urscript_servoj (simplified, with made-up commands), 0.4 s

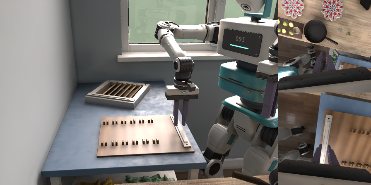R joints 96 10 -109 89 -83 73 9, 443 -2 46, 0 0 -100, 93 -38 0, 23. L joints 101 73 -80 120 104 -106 -42, 360 330 222, 0 0 -100, 100 -1 0, 13. Torso joints 341. Base. Camera 1040 758 572, -43 -82 -38, -89 46 0
right: servoj([1.6788, 0.1739, -1.8986, 1.5467, -1.4497, 1.2688, 0.1510])
right: rq_move(209)
left: servoj([1.7713, 1.2776, -1.3942, 2.0858, 1.8106, -1.8556, -0.7279])
left: rq_move(229)
set_torso([0.341])
set_base([0.000, 0.000, 0.0000])

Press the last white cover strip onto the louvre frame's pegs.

right: servoj([1.6406, 0.1626, -1.9208, 1.5269, -1.4801, 1.2380, 0.1511])
left: servoj([1.7704, 1.2764, -1.3950, 2.0834, 1.8097, -1.8552, -0.7293])
set_base([0.000, 0.000, 0.0003])
